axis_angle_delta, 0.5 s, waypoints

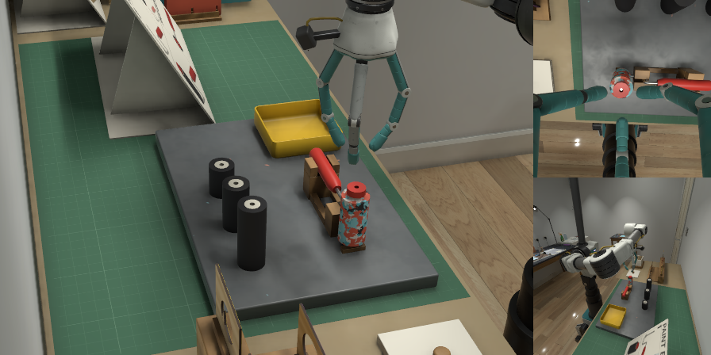R 409 1 198, 0 0 -100, -47 -88 0, 39, tips 0 -27 199, 22 13 199, -22 13 199. Camera 825 937 831, -25 -79 -56, -96 28 2

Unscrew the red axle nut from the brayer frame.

position: -0.7 0.1 -6.7; rotation: -0.04 0.01 -1.00 12.8; thumb: 0.0 0.0 0.0; index: 0.0 0.0 0.0; middle: 0.0 0.0 0.0
